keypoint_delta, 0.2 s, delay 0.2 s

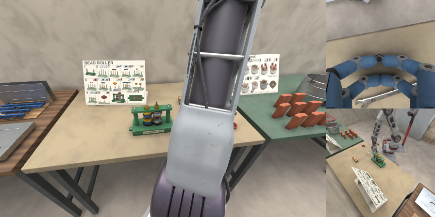R 163 530 444, 0 100 0, -100 0 2, 8, tips 19 -13 130, 18 10 130, -18 6 129, -18 -6 129. Head -56 37. Camera 530, 0 60 80, 100 0 0

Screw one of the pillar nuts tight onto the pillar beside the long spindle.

R499478501492500500508500500t500506497i500491496m500494497r500506497 E501500
